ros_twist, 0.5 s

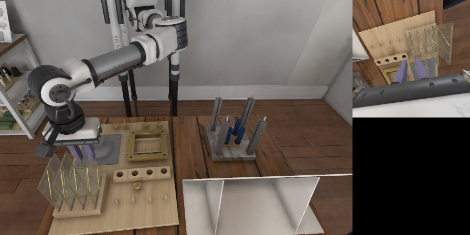R 848 -139 211, -1 0 -100, 2 -100 0, 22. Base. Camera 1183 65 646, -74 8 -67, 8 100 3

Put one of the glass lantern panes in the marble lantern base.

twist: {linear: {x: 0.003, y: -0.012, z: -0.007}, angular: {x: 0.00, y: 0.00, z: 0.01}}
gripper: {position: 0.022}
cmd_vel: {linear: {x: 0.000, y: 0.000}, angular: {z: 0.000}}
